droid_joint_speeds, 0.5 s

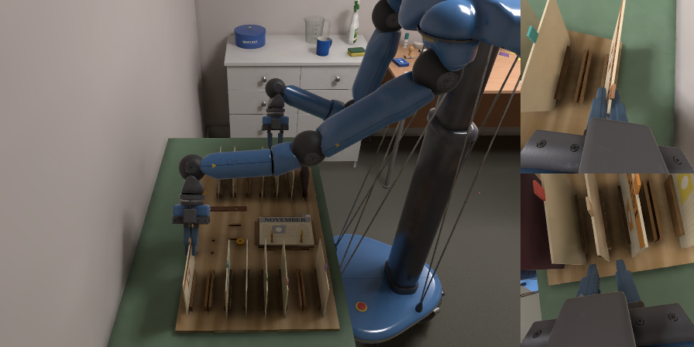R joints 1 4 111 34 -110 -78, 448 -104 100, 1 53 -85, 100 0 1, 26. L joints 4 49 39 -40 -85 89, 698 397 123, 2 64 -77, 100 0 3, 6. Torso joints 688. Base. Camera 525 1143 973, -1 -79 -62, -100 2 0

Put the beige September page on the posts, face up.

[0.00, 0.00, 0.00, 0.00, 0.00, 0.00, 0.72, 0.00, -0.02, 0.23, 0.01, -0.16, -0.13, 1.00, 0.000, 0.000, 0.000, 0.000]
